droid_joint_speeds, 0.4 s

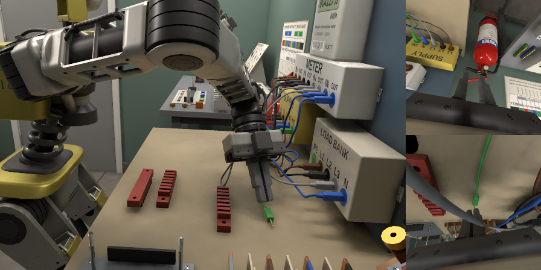R joints 109 32 -123 106 78 -95 145, 455 -258 45, 16 -59 -79, 96 27 0, 3. L joints 135 72 -109 112 89 -75 36, 482 327 266, 64 -5 -77, 8 100 0, 22. Torso joints 355. Base. Camera 306 -764 334, 5 95 -32, 100 -4 4

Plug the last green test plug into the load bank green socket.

[-0.01, -0.01, -0.01, -0.03, -0.04, 0.03, -0.08, 0.73, 0.00, 0.00, 0.00, 0.00, 0.00, 0.00, 0.00, 0.80, 0.000, 0.000, 0.000, 0.000]
